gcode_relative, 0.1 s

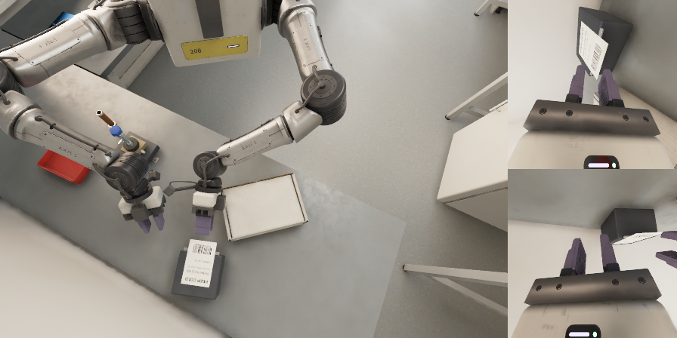R 610 -244 906, 64 3 -77, -5 100 0, 27. L 643 -108 910, 86 -27 -43, -41 13 -90, 26. Base. Camera 723 7 1570, -32 7 -95, 17 98 1

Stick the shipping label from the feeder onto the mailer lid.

T2 G91 G1 X1.9 Y-0.7 Z-1.0 A0.0 B0.0 C0.0 S53.6
